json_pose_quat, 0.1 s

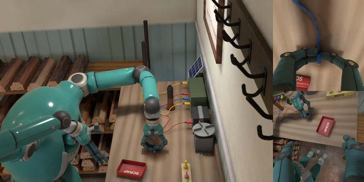R 361 -122 173, 36 46 -81, 47 -84 -26, 126, tips 0 -75 146, 12 74 147, -12 74 147. L 515 90 9, 1 -7 -100, 97 23 -1, 6, tips 0 13 128, 12 -9 130, -12 -10 131. Base. Camera 975 -1133 1141, -33 78 -52, 93 35 -8
{"right": {"position": [0.361, -0.122, 0.173], "rotation": [0.193, -0.930, -0.203, -0.236], "gripper": 0.126, "thumb": [0.000, -0.075, 0.146], "index": [0.012, 0.074, 0.147], "middle": [-0.012, 0.074, 0.147]}, "left": {"position": [0.515, 0.090, 0.009], "rotation": [0.025, 0.620, 0.784, -0.027], "gripper": 0.006, "thumb": [0.000, 0.013, 0.128], "index": [0.012, -0.009, 0.130], "middle": [-0.012, -0.010, 0.131]}, "base": [0.000, 0.000, 0.000]}

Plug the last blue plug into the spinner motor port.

{"left": {"position": [0.524, 0.094, 0.028], "rotation": [0.030, 0.547, 0.836, -0.026], "gripper": 0.000, "thumb": [0.000, 0.000, 0.121], "index": [0.012, 0.001, 0.124], "middle": [-0.012, 0.001, 0.124]}}
